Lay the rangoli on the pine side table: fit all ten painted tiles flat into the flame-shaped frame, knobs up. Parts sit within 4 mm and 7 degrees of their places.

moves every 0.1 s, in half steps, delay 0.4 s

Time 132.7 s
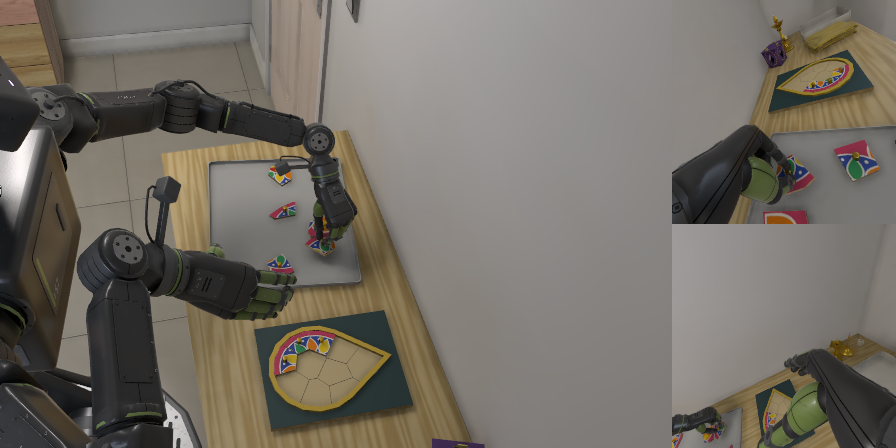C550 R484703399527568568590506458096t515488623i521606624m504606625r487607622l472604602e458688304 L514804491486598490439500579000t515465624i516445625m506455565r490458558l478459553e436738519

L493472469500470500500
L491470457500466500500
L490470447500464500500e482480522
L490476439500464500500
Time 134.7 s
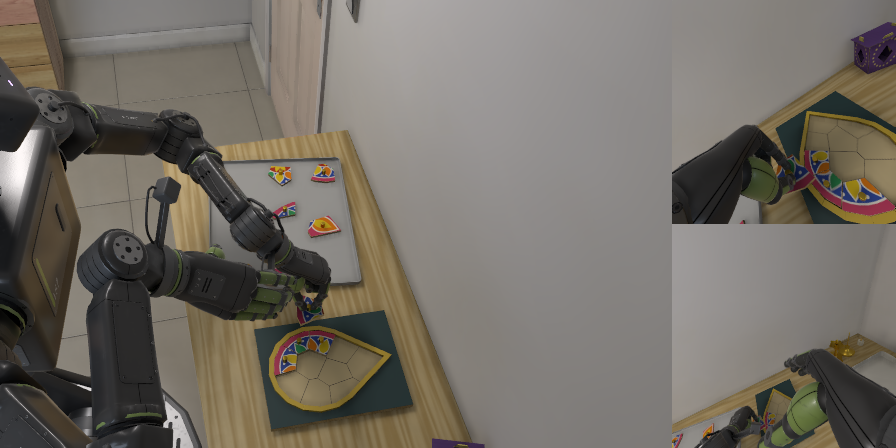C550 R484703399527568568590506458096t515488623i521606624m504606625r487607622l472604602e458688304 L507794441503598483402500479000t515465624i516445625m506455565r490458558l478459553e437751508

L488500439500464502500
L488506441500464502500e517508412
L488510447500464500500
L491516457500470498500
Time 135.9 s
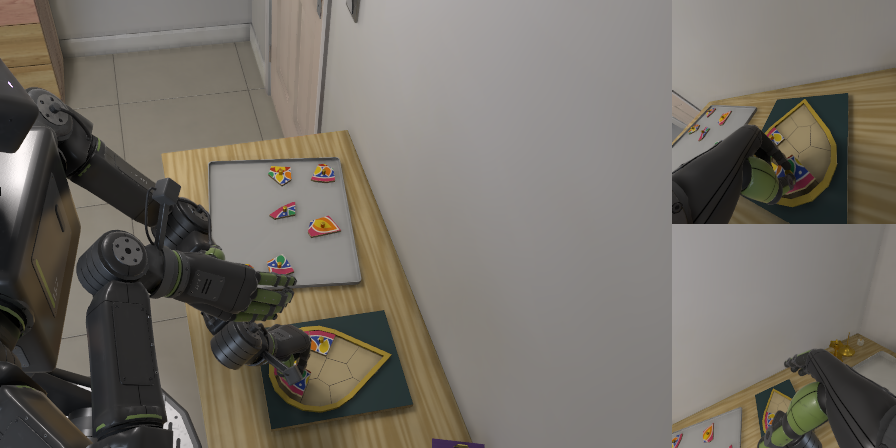C550 R484703398527568568590506458096t515488623i521606624m504606625r487607622l472604602e458688304 L502802408513598489439499421000t515465624i516445625m506455565r490458558l478459553e445761462

hold
hold
L498498502
L498498504
hold
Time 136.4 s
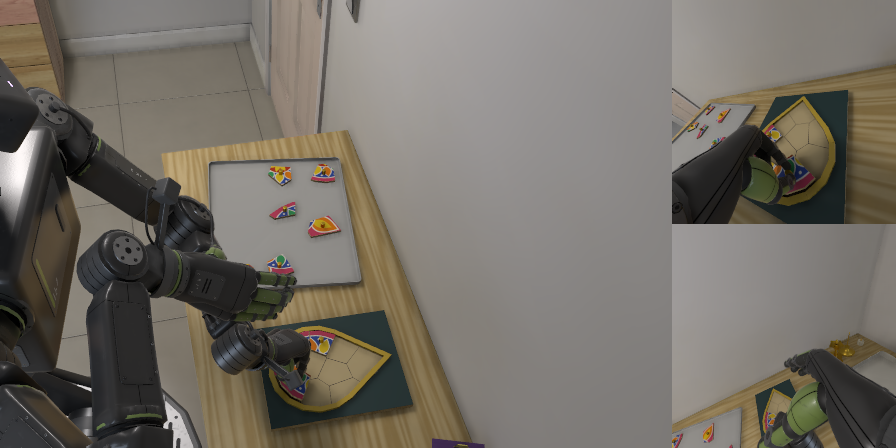C550 R484703398527568568590506458096t515488623i521606624m504606625r487607622l472604602e458688304 L502804408513599489439499421000t515465624i516445625m506455565r490458558l478459553e446760463

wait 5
L498500502500500498500
L500504504
L500506504
L498508502
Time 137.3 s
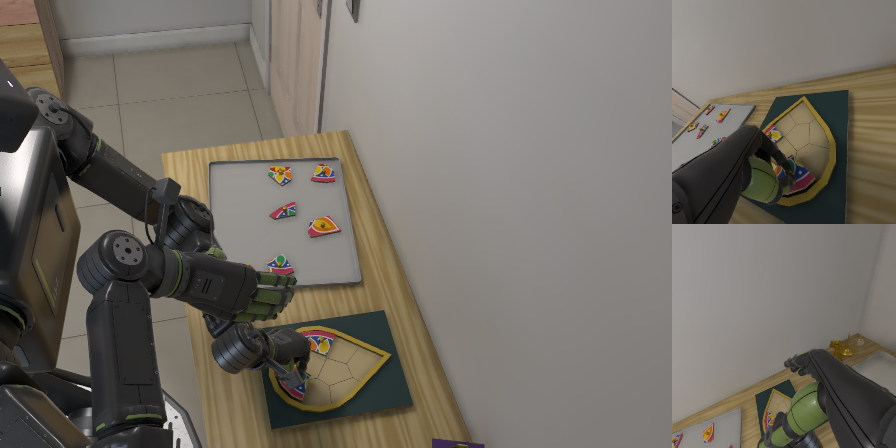C550 R484703398527568568590506458096t515488623i521606624m504606625r487607622l472604602e458688304 L502804409513599489439499421000t515465624i516445625m506455565r490458558l478459553e446760463

L498506502
L498504500
L496504500
L494504501
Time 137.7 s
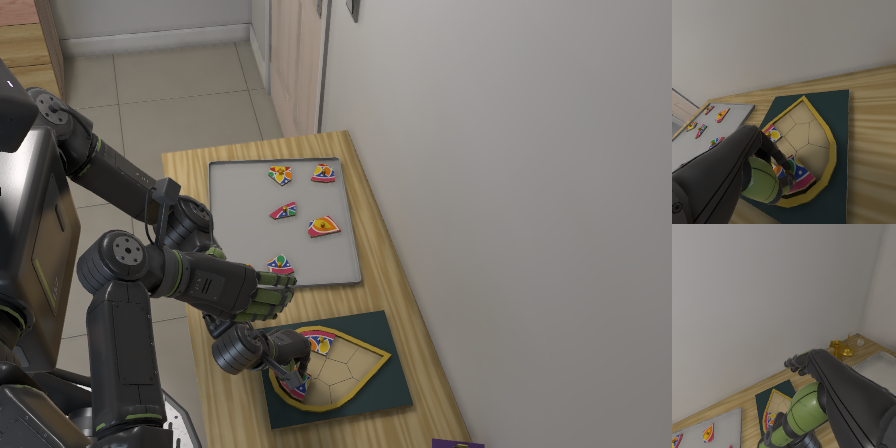C550 R484703398527568568590506458096t515488623i521606624m504606625r487607622l472604602e458688304 L502805409514598489439500421000t515465624i516445625m506455565r490458558l478459553e446761463

L492502501
L492500501
L494500501
hold
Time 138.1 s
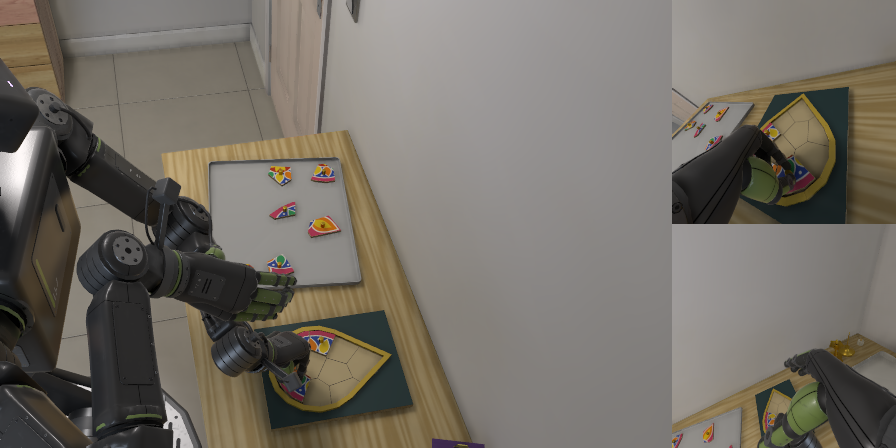C550 R484703398527568568590506458096t515488623i521606624m504606625r487607622l472604602e458688304 L502807409514598489439500421000t515465624i516445625m506455565r490458558l478459553e445761463

hold
Lt502494499i501505499
Lt500498500i500502500
Lt500501500i500499500
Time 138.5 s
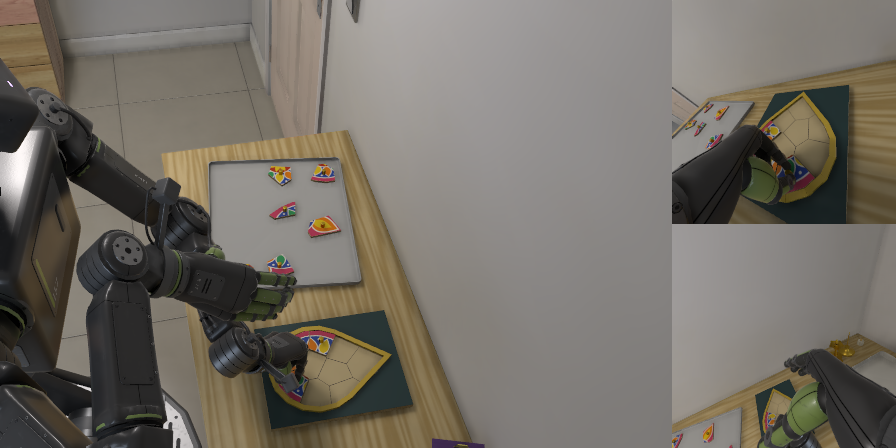C550 R484703398527568568590506458096t515488623i521606624m504606625r487607622l472604602e458688304 L501807409514598489439500421000t515465624i516445626m506455565r490458558l478459553e445762463

Lt500503500i500497500
Li500498499
hold
Lt500499500i499497500m500500502r500500501l500500501
Lm500501505r500501504
L498496500t500504500i499492500m500500504l500500502
L498488500t500506500i500492500m500501506r500500504l501502504
L498478502t500506500i500493500m500500505r500499503
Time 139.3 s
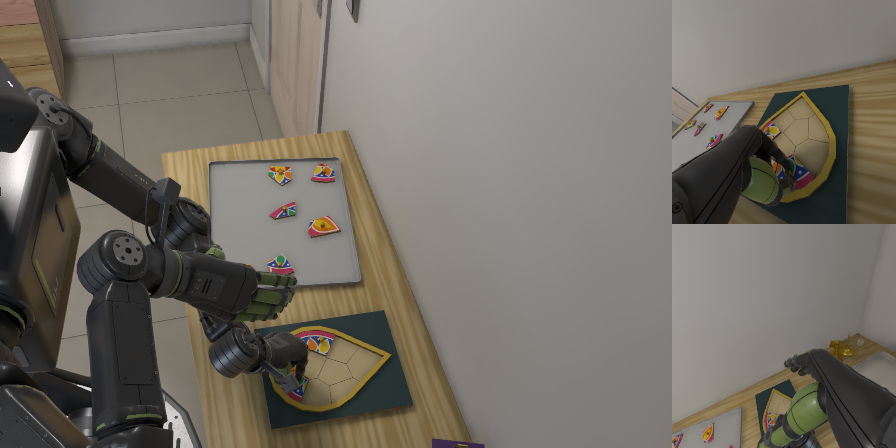C550 R484703398527568568590506458096t515488623i521606624m504606625r487607622l472604602e458688304 L501807409514598489439500421004t515468624i516443625m506455565r490458558l478459553e445762463

L499464508m500501504r500500502l501501504
L500452516500502498500m500500502r500500502l500500502
L501440532498504496500m500500501l500500502e514484539
L501436552498506496500r500500502e512482559
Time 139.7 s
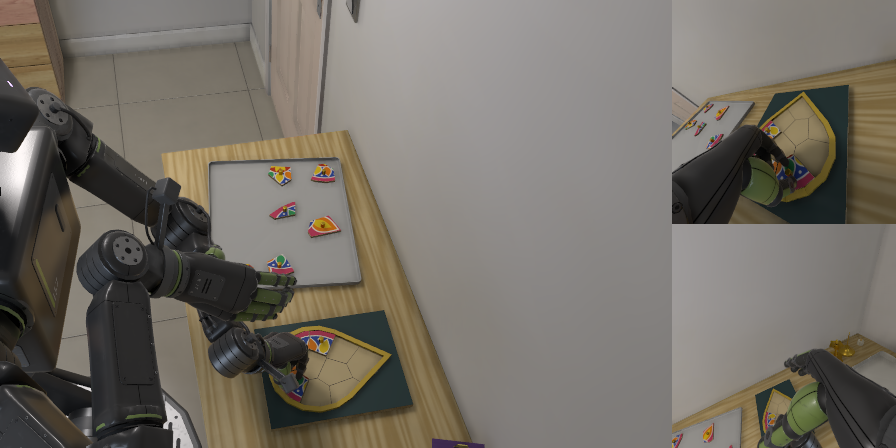C550 R484703398527568568590506458096t515488623i521606624m504606625r487607622l472604602e458688304 L500806408514598489439500421009t515470624i515436625m506456570r490459562l478460555e445762463

L502446574498506496500r500501501e502486578
L504456592497506494500r500501501e491488591
L505466602497508494500e480488601
L505472606496508496500e471484604
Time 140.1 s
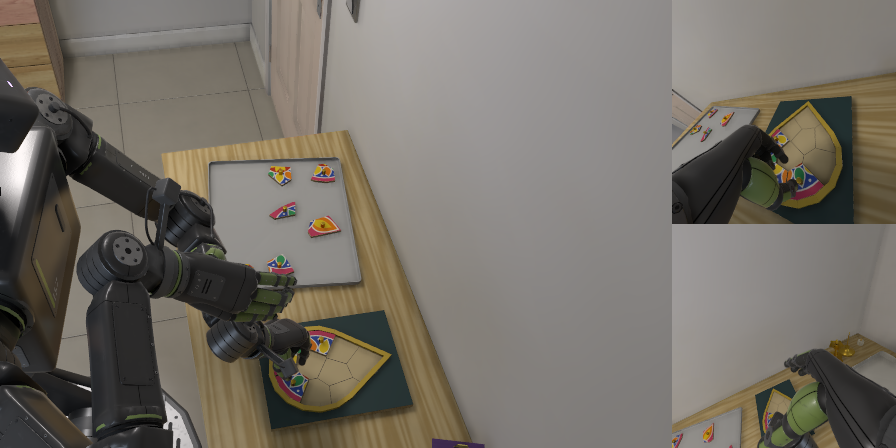C550 R484703398527568568590506458096t515488623i521606624m504606625r487607622l472604602e458688304 L501799411515598488438500421014t515473624i516433626m506456574r490459564l479461558e447760468

L503476608496508496500e462478602
L503478608497508494500e456474601
L503482608497508494500e450470598
L505484608496506496500e443466590
